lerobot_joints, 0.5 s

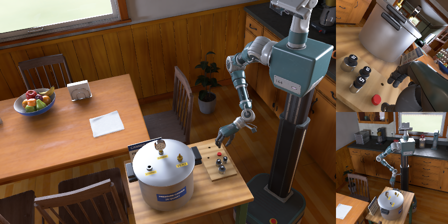R joints -32 45 -44 109 -62 -63 114, 241 -228 791, 32 -11 -94, 88 -33 34, 40, tips 15 19 124, 24 74 126, 6 74 125, -10 40 66, -22 39 60. Torso joints 851. Base. Camera 1223 571 2089, -47 -62 -63, -75 66 -9
{"j1.pos": -31.9, "j2.pos": 45.3, "j3.pos": -44.1, "j4.pos": 109.5, "j5.pos": -62.4, "j6.pos": -62.8, "j7.pos": 114.5, "grip.pos": 41, "thumb_x.pos": 14.6, "thumb_y.pos": 19.4, "thumb_z.pos": 124.3, "index_x.pos": 23.6, "index_y.pos": 74.1, "index_z.pos": 125.5, "middle_x.pos": 6.3, "middle_y.pos": 74.0, "middle_z.pos": 125.4, "ring_x.pos": -9.9, "ring_y.pos": 40.2, "ring_z.pos": 66.2, "little_x.pos": -21.6, "little_y.pos": 39.2, "little_z.pos": 59.7, "t1.pos": 851.4, "forward.pos": 0.0, "left.pos": 0.0, "turn_left.pos": 0.0}

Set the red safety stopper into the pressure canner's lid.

{"j1.pos": -29.9, "j2.pos": 46.1, "j3.pos": -43.4, "j4.pos": 109.9, "j5.pos": -54.1, "j6.pos": -60.4, "j7.pos": 109.8, "grip.pos": 41, "thumb_x.pos": 14.8, "thumb_y.pos": 19.2, "thumb_z.pos": 124.4, "index_x.pos": 23.5, "index_y.pos": 73.9, "index_z.pos": 125.7, "middle_x.pos": 6.3, "middle_y.pos": 74.2, "middle_z.pos": 125.4, "ring_x.pos": -9.9, "ring_y.pos": 40.2, "ring_z.pos": 66.2, "little_x.pos": -20.7, "little_y.pos": 39.3, "little_z.pos": 59.0, "t1.pos": 851.4, "forward.pos": -0.1, "left.pos": 0.0, "turn_left.pos": 0.0}
